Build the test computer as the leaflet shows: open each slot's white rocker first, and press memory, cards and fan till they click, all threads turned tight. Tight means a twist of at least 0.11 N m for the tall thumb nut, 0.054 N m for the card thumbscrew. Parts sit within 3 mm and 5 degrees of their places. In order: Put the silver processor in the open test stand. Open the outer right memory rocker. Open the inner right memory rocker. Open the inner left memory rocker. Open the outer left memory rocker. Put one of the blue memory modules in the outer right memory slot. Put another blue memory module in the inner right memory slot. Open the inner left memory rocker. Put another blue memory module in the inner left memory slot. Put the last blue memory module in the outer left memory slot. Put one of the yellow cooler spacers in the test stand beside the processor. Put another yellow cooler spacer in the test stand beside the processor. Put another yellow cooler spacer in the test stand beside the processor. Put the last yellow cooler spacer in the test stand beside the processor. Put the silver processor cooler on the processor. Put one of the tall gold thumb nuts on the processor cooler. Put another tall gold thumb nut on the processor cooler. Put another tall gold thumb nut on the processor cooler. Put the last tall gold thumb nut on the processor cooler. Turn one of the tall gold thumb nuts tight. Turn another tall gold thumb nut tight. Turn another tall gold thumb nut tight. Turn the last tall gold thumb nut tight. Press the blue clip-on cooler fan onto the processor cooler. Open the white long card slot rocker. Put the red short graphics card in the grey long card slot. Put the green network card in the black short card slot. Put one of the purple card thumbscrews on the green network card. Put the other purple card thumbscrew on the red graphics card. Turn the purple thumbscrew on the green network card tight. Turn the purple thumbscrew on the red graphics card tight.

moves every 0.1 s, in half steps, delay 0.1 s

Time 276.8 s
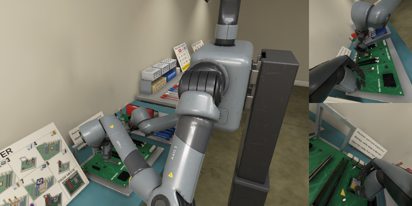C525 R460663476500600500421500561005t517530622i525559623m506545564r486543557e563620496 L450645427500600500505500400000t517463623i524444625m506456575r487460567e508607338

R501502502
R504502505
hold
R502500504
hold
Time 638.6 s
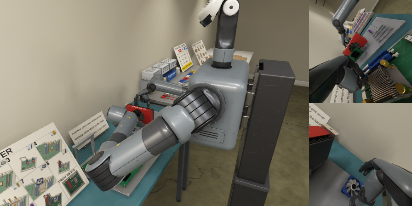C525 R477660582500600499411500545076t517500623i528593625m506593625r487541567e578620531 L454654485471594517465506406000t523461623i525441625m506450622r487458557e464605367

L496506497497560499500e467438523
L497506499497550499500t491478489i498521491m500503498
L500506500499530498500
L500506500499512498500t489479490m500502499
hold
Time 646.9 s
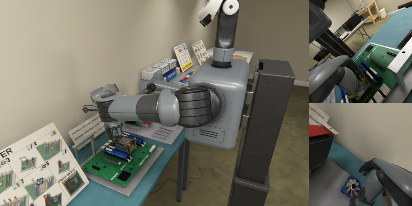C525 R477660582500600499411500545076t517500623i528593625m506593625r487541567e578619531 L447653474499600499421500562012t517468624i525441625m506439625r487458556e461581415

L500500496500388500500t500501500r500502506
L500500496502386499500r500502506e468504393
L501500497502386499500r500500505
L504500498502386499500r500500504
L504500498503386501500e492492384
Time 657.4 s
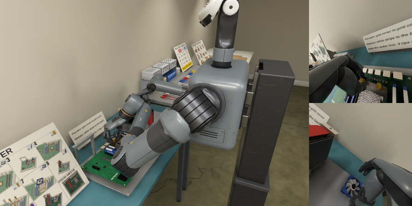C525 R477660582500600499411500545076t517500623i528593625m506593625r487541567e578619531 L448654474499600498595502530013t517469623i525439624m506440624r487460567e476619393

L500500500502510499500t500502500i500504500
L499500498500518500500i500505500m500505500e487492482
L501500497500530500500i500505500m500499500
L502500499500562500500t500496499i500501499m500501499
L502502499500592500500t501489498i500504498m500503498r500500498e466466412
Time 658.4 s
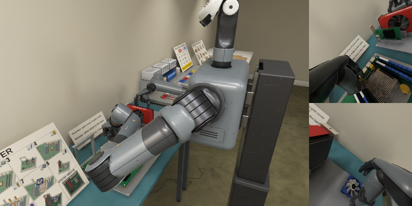C525 R477660582500600499411500545076t517500623i528593625m506593625r487541567e578619531 L448655474500600498561499421005t518465623i524443625m506444624r487460563e465604365

L500500496502598499500r500500497
L497500495499592498500
L497500495499584498500
L495500494499582498500r500499498
L495500494499586498500
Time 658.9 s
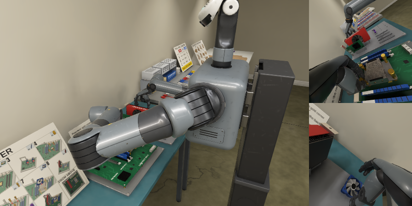C525 R477660582500600499411500545076t517500623i528593625m506593625r487541567e578619531 L448655473500600499479499402005t518465623i524443625m506444624r487460559e456585364

L496500495500590500500
L496500495499596498500i499510496m500508496r500499499
L496500495497604499500
L496500497497610499500
L496498497497610499500e513490618
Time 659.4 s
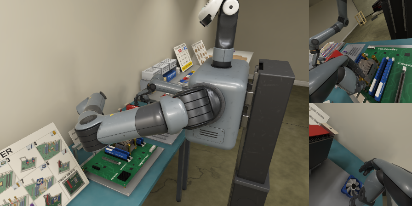C525 R477660582500600499411500545076t517500623i528593625m506593625r487541567e578619531 L447655473500600499410499457005t517465623i524443625m506444624r487458557e454585384

L496498497498610501500
L496498497498610501500
L496498497498602501500e529486586
L496498497498588501500
L496498497498558501500
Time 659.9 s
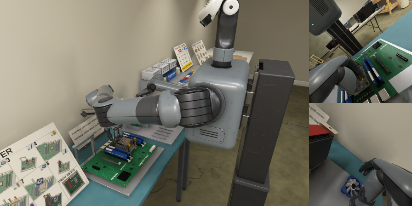C525 R477660582500600499411500545076t517500623i528593625m506593625r487541567e578619531 L447655474500600499415501553005t517465623i524443624m506444624r487458557e460583412

L496498497498524501500
hold
hold
Li499508497r500499499
Lt501494499i500504499m500504499
L496498497501494502500t500501500i500499500m500499500r500501500
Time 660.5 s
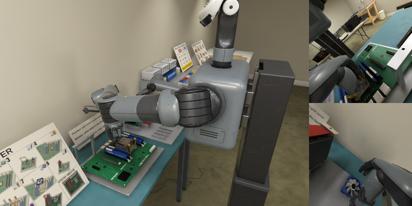C525 R477660582500600499411500545076t517500623i528593625m506593625r487541567e578619531 L447654474500600498426501568005t517466623i524443624m506444624r487458557e463582416

L496496497501492502500r500501501
L496496497500488500500t500502500i500498500m500498500
L496496497502480499500t500502500i500498500m500499499
L499496498502468499500t500503500i500496500m500498499
L502498499500438500500t500502500e483502460
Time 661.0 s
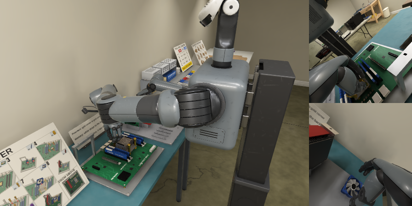C525 R477660582500600499411500545076t517500623i528593625m506593625r487541567e578619531 L446654473499600498421501561011t516468623i525441625m506439625r487458557e462582415

L502500499501406502500t501500500m500500499
L502500499502392499500t500499500e471512403
L502500499502388499500m500501499
L502500499502388499500e481506384
L502498499504388498500m500502499
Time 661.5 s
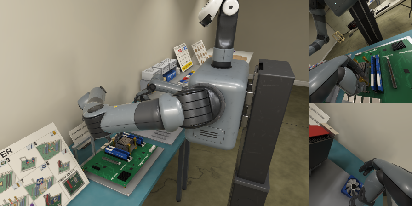C525 R477660582500600499411500545076t517500623i528593625m506593625r487541567e578619531 L446654473499600497401499484015t517469623i525438624m506437624r487458557e455585395

L502498499504388500500
L502498499503392501500e501480402
L503498501502400499500m500503500
L504500503504410498500e514508438
L504500503504414500500i500503500e530558443
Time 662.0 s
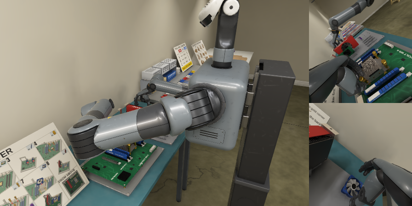C525 R477660582500600499411500545076t517500623i528593625m506593625r487541567e578620531 L447654472499600497460497408015t516469623i525437625m506438624r487458557e454581369

L503498501504412500500i500503499e537578457
L503498501504410500500m500499500
L504498503503404501500
L502498504503394501500i500503499
L500498504504390503500
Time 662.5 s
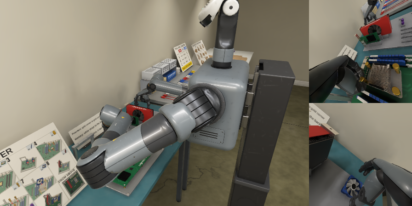C525 R477660582500600499411500545076t517500623i528593625m506593625r487541567e578620531 L448654473500600498542498409014t516469623i525438624m506439624r487458557e462599361

L500498504502388504500
L501498502501388502500e526550590
L501498502501390502500i500499500e523532598
L502498504499400503500
L502500504498416501500t501499499
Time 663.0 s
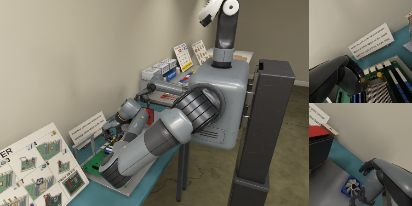C525 R477660582500600499411500545076t517500623i528593625m506593624r487541567e578619531 L447654474499600499599501490014t516470623i525440624m506439624r487458557e471615380

L501500502500448500500
L503500501500480500500
hold
hold
L500502500t500503501i500499501m500501501r500501507
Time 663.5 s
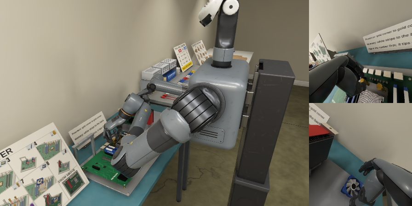C525 R477660582500600499411500545076t517500623i528593625m506593625r487541567e578619531 L448653474499600499595501531014t517469623i525439624m506439624r487458557e476619392

L501504502i500502501m500504501r500502509
L501504502500502500500i500503500m500505500
L501504502500504500500i499505500m500506500
L500502500500506500500i500505500m500506500e492496493
L500500500500510500500i500505500m500501500e490494489
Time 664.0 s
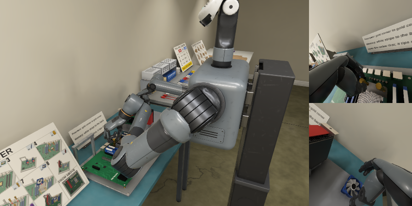C525 R477660582500600499411500545076t517500623i528593625m506593625r487541567e578619531 L448654474499600499596501529013t517472623i525441625m506443625r487460566e476619392

L502500499500518500500t500498500i500501500m500502499e489494483
L503500501500530500500t501492499i500502499m500503498r500499499
L502500499502562499500t501487497i500505498m500506497r500500497
L502500499501592497500t501485496i499507497m500507496e465466410
L502500499499606498500t501487496m500507496r500500497
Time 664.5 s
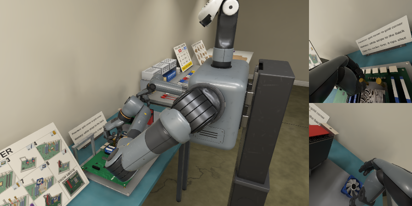C525 R477660582500600499411500545076t517500623i528593625m506593625r487541567e578619531 L447655474499600499600501501007t517468623i524443625m506446625r487460565e472616384

L501498497500610500500t501487496i499510497m500509497r500500497
L503498496502610499500r500500497e471436418
L503500496501608497500t499488496m500508496r500500497
L502500495499604498500t499487496i499511496m500509496r500500497
L502500495499600498500
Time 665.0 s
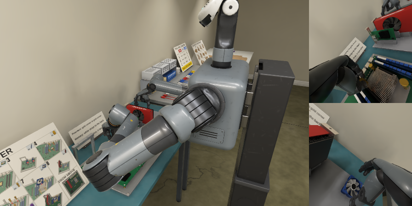C525 R477660582500600499411501545076t517500623i528593625m506593625r487541567e578619531 L447655474499600499553499415005t518466623i524443625m506447625r487460560e463600363

L499500494499592498500r500499498
L499500494499584498500
L496500493499582498500
L496500493499584498500m500510495r500499499
L496500493499588498500
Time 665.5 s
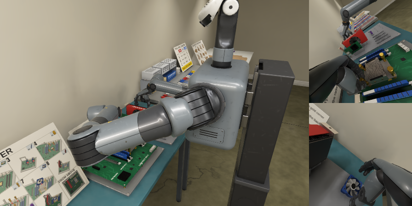C525 R477660582500600499411500545076t517500623i528593625m506593625r487541567e578619531 L447655474499600499470499405005t518466623i524443625m506447625r487459558e455583367

R498498496 L496500493497596499500
L496500493497606499500
L495500494497610499500
R502498499 L495500494497610499500e512488616
L495500494496610500500
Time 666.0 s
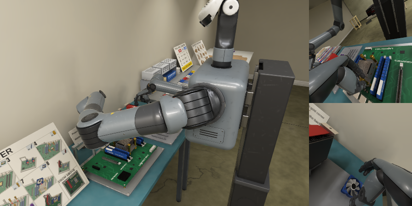C525 R477660582500600499411500545076t517500623i528593625m506593624r487541567e578620531 L447655474500600500406500467004t518466623i524443625m506447625r487458557e455586390

L493498495496610502500
L493498495496602502500
L493498495496588502500
L493498495496560502500e516488537
L493498495498526501500
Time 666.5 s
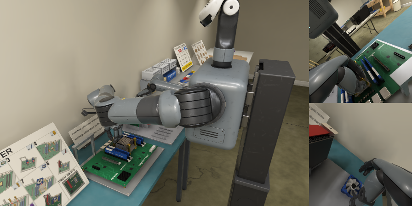C525 R477660582500600499411500545076t517500623i528593625m506593625r487541567e578619531 L447655474500600499419501558005t518466623i524443625m506447625r487458557e461583414

R497500499
hold
Lt499487496m500509495r500499500
Lt499494498i500505498m500504498
L493498495497496504500t501500500i500499500m500501500r500501500
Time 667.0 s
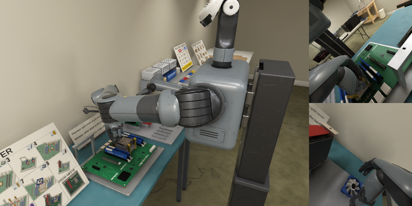C525 R477660582500600499411500545076t517500623i528593625m506593625r487541567e578619531 L447654474501600499426501568005t517466623i524443625m506447625r487458557e462582416

L494496496499494503500t500501500m500499500r500501500
L494496496498492501500t500501500i500498500m500499500
L493496495498484501500t500502500i500498500m500499499
L496494495498476501500t500503500i500497500m500498499
L497496495498452501500t500505500i501494500m500492498r500501504
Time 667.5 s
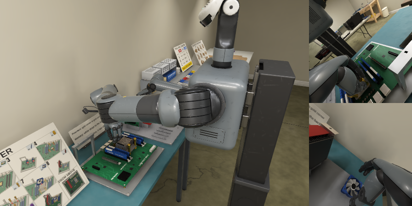C525 R477660582500600499411500545076t517500623i528593625m506593625r487541567e578619531 L447654474500600499422500562010t517468623i525441625m506443627r487458557e461582415

L498498496500418500500t500502500i500496499m500492497r500501505
L498500496500396500500t499500500m500493497r500502506e471508414
L500500496500388500500t500499500m500498500r500500506
L503498496502388499500m500501501e477504384
L504498498502388499500
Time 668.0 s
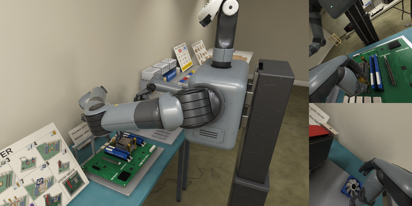C525 R477660582500600499411501545076t517500623i528593625m506593625r487541567e578619531 L446654473499600498400498492020t517471623i525436624m506434623r487460563e455584397

L504498498501390497500r500500502
L502500499502392499500m500501500
L502500499502398499500
L503500501502406499500
L503500501502412499500e520530446
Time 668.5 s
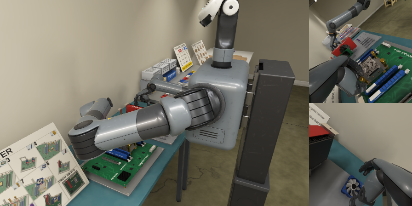C525 R477660582500600499411500545076t517500623i528593625m506593625r487541567e578619531 L447654473499600498454498411019t517471623i525435624m506436624r487460567e454583370

R500500500 L504500503503414501500e534570455
L503500501503412501500
L501498502503406501500
L500498504503396501500
L498500505501390502500
